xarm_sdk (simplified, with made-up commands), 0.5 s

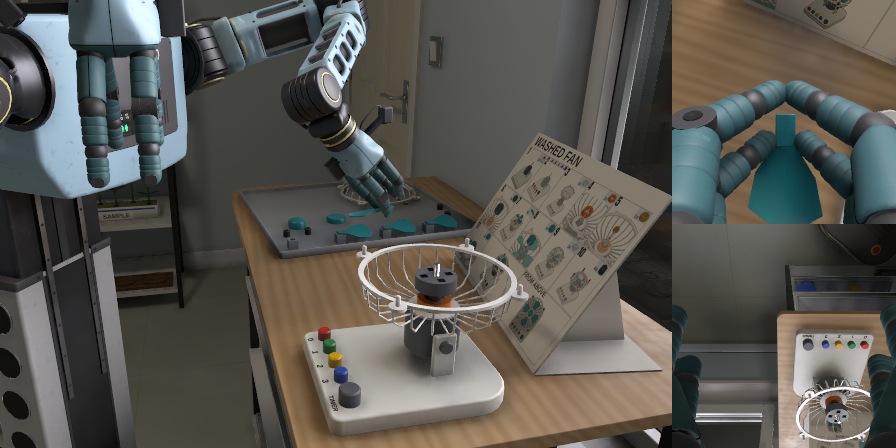R 342 -292 370, 0 0 -100, -57 82 0, 112, tips 19 -66 131, 19 66 131, -19 66 131, -19 -66 131. L 440 200 196, 41 47 -78, 75 -66 1, 0, tips 18 7 131, 19 -6 130, -19 -12 131, -19 15 131. Base. Camera 673 -687 483, -32 88 -34, 94 34 1
right.set_servo_cartesian([342.4, -291.7, 370.4, 179.8, 0.0, -145.2])
right.set_gripper_position(850)
right.move_thumb(18.6, -65.9, 131.1)
right.move_index(18.6, 65.7, 131.2)
right.move_middle(-18.6, 65.7, 131.2)
right.move_ring(-18.6, -65.7, 131.2)
left.set_servo_cartesian([440.4, 200.4, 195.5, 179.6, -38.6, 49.1])
left.set_gripper_position(0)
left.move_thumb(18.5, 7.2, 130.5)
left.move_index(18.6, -5.9, 130.3)
left.move_middle(-18.6, -12.2, 130.9)
left.move_ring(-18.6, 14.7, 130.8)
base.move(0.0, 0.0, 0.0)

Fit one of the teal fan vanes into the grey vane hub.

right.set_servo_cartesian([342.4, -291.6, 370.4, 179.8, -0.1, -145.2])
left.set_servo_cartesian([501.3, 102.8, 204.2, 178.6, -37.9, -12.0])
left.move_thumb(18.5, 4.4, 129.2)
left.move_index(18.6, -2.5, 128.8)
left.move_middle(-18.6, -8.2, 129.0)
left.move_ring(-18.6, 10.9, 129.1)
